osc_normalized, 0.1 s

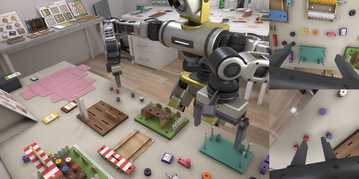R 309 -262 84, 1 1 -100, 44 90 1, 35. L 380 344 197, 0 0 -100, 0 -100 0, 110. Base. Camera 770 544 617, -48 -69 -54, -77 63 -12

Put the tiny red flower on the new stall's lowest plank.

[-0.002, -0.054, -0.055, -0.007, 0.002, 0.046, 0.36, 0.000, 0.000, 0.000, 0.000, 0.000, 0.000, -1.00, 0.000, 0.000, 0.000]
